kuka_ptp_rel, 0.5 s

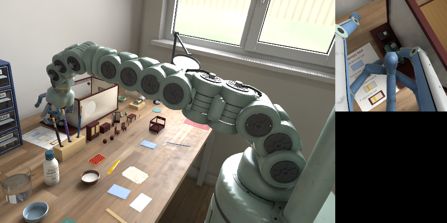R joints -14 28 7 1 162 -22 -4, 807 -49 45, 43 -25 -87, -90 -19 -39, 104, tips 0 -100 191, 6 -2 191, -21 -28 140, 23 -32 116, -23 -8 191. Torso joints 10. Camera 116 545 523, 33 -85 -42, -90 -41 13

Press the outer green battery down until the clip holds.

PTP_REL {A1 0.11, A2 0.67, A3 -0.08, A4 -0.11, A5 0.28, A6 0.47, A7 0.49}
GRIP(105.1)
